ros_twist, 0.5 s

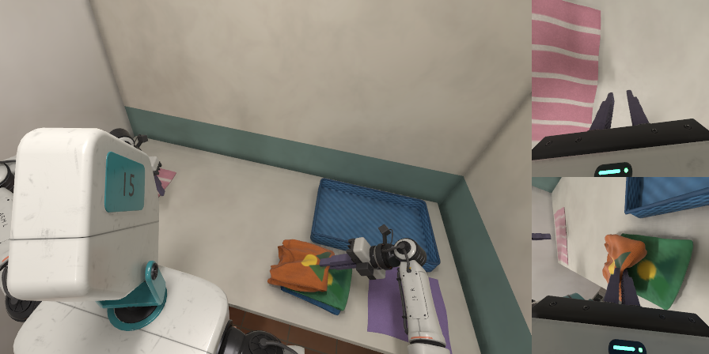R 396 -371 122, 8 68 -73, -10 -73 -68, 6. L 499 279 131, 14 -14 -98, 26 -95 17, 30. Base. Camera -67 -245 887, 71 14 -69, 25 -96 7

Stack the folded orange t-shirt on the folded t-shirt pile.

right_twist: {linear: {x: -0.003, y: -0.045, z: -0.043}, angular: {x: 0.03, y: -0.01, z: 0.02}}
right_gripper: {position: 0.007}
left_twist: {linear: {x: 0.000, y: 0.000, z: 0.000}, angular: {x: 0.00, y: 0.00, z: 0.00}}
left_gripper: {position: 0.030}
cmd_vel: {linear: {x: 0.000, y: 0.000}, angular: {z: 0.000}}
